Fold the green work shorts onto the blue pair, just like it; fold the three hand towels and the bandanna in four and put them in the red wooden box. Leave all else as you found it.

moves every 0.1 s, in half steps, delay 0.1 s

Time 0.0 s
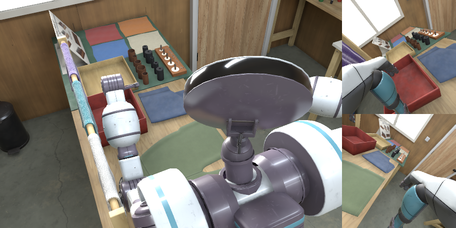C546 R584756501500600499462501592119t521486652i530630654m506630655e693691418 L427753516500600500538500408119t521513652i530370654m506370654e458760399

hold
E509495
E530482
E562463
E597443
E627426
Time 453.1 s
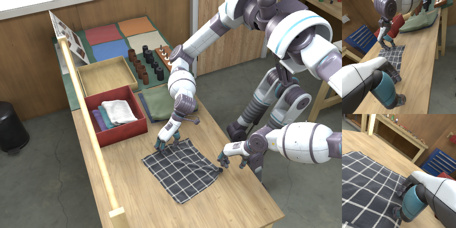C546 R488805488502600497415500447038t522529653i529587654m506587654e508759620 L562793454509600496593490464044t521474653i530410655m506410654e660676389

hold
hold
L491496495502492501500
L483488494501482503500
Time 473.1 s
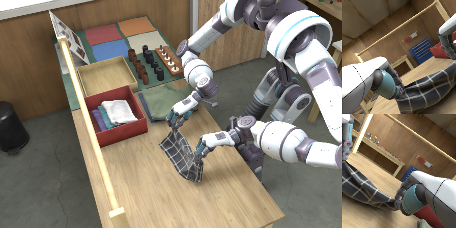C546 R496781505468593483416464459000t523551651i531569654m506567652e516761638 L520773451451586483581552528000t521451653i530440654m505440654e639697387

R493464496507500481500 L490474493511500470500
R492462498508500480500 L488474494510500471500
R492464498509502478500 L489476495513500471500
R490464497509500478500 L490478493513500471500
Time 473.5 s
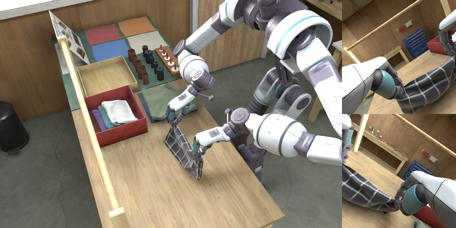C546 R496774505481597488412477458000t523551651i531569654m506567652e511759632 L518769450469595491589532532000t521451653i530440654m505440654e638691386

R491466495509500478500e470482467 L490478493511500470500
R492468498508500480500 L490480493511500470500t504473489
R493470496508500480500 L489480495512500472500
R495474497507500481500 L490484497510500476500
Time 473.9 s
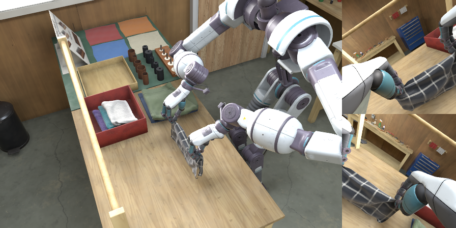C546 R495768505494600494410491457000t523551651i531569654m506567652e507756627 L517765449487599498593513533000t520450653i530440654m505439654e635689385

R495478497507500486500 L495488497507500481500
R496484498505500491500 L496490498506500485500
hold
R499496502501500498500
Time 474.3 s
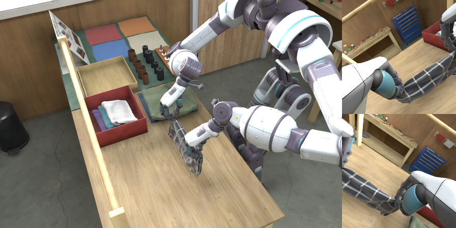C546 R494763504504600498410503457000t523551651i531569654m506567652e504755622 L517762449501600505594497534000t520450653i530440654m505439654e631687385

hold
R500500500
hold
hold
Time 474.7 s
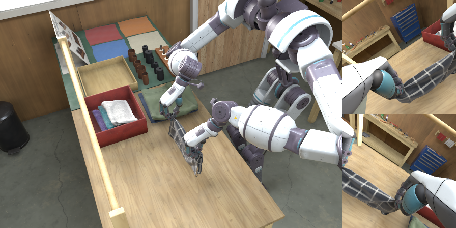C546 R494763505505600499410504457000t523551651i531569654m506567652e504755621 L517762449502600504594497534000t520450653i530440654m505439654e631687385

hold
hold
hold
hold
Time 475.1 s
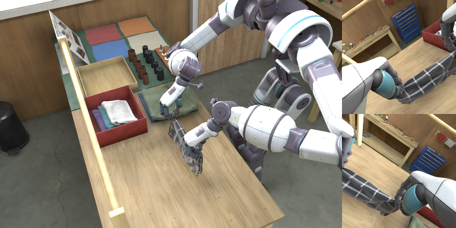C546 R494763504505600499410504457000t523551651i531569654m506567652e504755621 L517762449502600504594497534000t520450653i530440654m505439654e631687385

hold
hold
hold
hold
R498508499500500496500 L498508499503500495500
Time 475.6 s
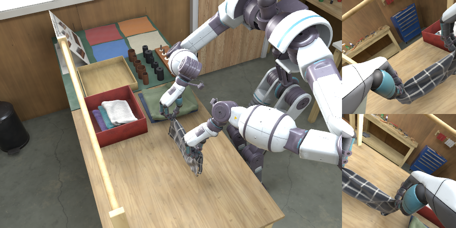C546 R494763504505600499410504457000t523551651i531569654m506567652e504755621 L517762449502600504594497534000t520450653i530440654m505439654e631687385

R496516498503500490500 L496516500504500488500
R490526497506500483500 L490526497506500483500
R485530494508500480500 L485530494507500481500e464504500
R481532493508500480500 L481532493508502480500
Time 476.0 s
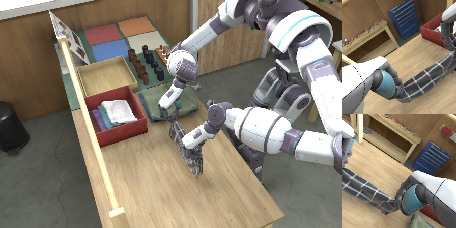C546 R493767504515599503411514457000t523551651i531569654m506567652e504756620 L516767449512599509593486534000t520450653i530440654m505439655e626689385

R480530492506500479500 L479528494509502478500
R474526489506500479500 L476528490509500478500
R468526488509500478500 L469524486509500478500
R463522485508500480500e483490471 L462524483508500480500
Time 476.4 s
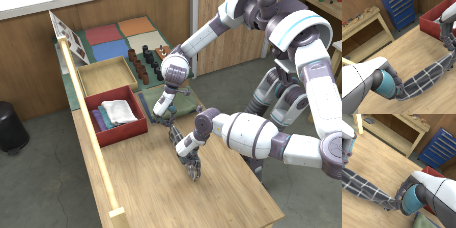C546 R489773502529595508414530459000t523551651i531569654m506567652e504756615 L512772447527595515590469531000t520450653i530439654m505439655e616691385

R459522483508500480500e483488471 L457522483508500480500
R457522483507500481500e484488469 L456522484506500479500
R457522483507502481500 L456520484506500480500
R459526483507502481500 L458526485507500481500
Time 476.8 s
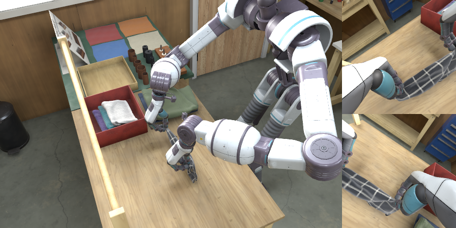C546 R481777499543589514419545461000t523551651i531569654m506567652e501753609 L503776444541589520584455529000t520450653i530439654m505439655e604694387

R458526485507500481500 L461528484507500481500
R461528484507500481500 L462530483507500481500
R463532485507500481500 L463530485507500481500
R463532485507500481500 L463532485507500481500e440514521
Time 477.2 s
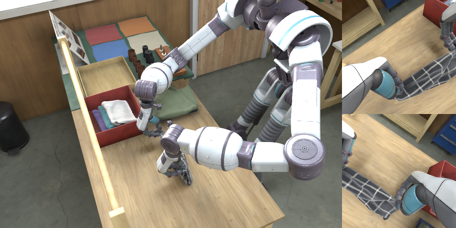C546 R474782496553583518425556464000t523551651i531569654m506567652e499752603 L497781441551582525578444526000t520450653i530439654m505439655e595697390

R463532485506500483500 L463532485507500481500
R464532486506500483500 L463532485505500482500
R464532486506500483500 L463532485506500485500
R465532484506500485500e481470463 L464532486506500485500
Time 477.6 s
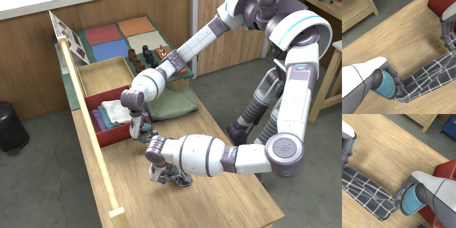C546 R467788493564574523434568467000t523551651i531570654m506567652e497749594 L490787438561573529570432523000t520450653i530439654m505439655e583701394

R465532484506500485500e472458467 L464532486506500485500
R467528485505500487500e468452470 L468530488506500485500
R470528489504500488500e474458471 L471528490505500487500
R477522493503500490500e481466477 L478522491503500490500
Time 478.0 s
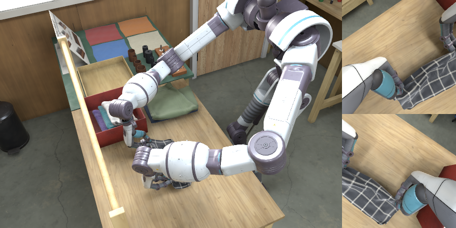C546 R460795490572564526443577470000t523552651i531570654m506567652e491740585 L483794435570564533561423519000t520450653i530439654m505439655e569706402

R485514494503502495500e488476480 L483514494501502494500
R493508496501502498500e494488490 L493510496
hold
hold
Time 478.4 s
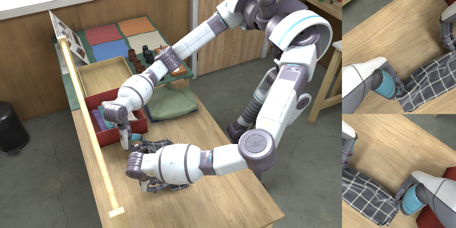C546 R458797489574561527445579472000t523552651i531570654m506567652e489736582 L481796434572561533559421518000t520450653i530439654m505439655e565707405

hold
hold
hold
Rt501514495i499488495m500498499 L500500500501500498500t504478491i499513494m501505496
Rt499498500i499501499m500508501 Lt502496497i500497500m500491499
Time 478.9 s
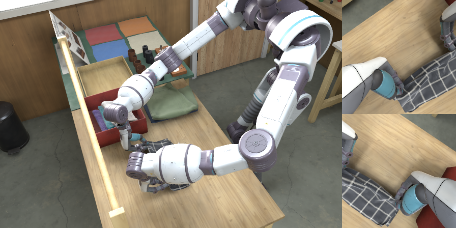C546 R458797490574562526445578472000t523552651i531570654m506567652e489736582 L481796434572562533559421518000t520450653i530439654m505439655e565707405

Rt499481502i499515501m500518502 Lt501517501i500481502m500478501
Rt499474503i499518501m500515501 Lt501521501i500473500m501474501
Rt499478502i500517501m500515501 Lt500522501i500478500m501483500
Li500488499m500491499
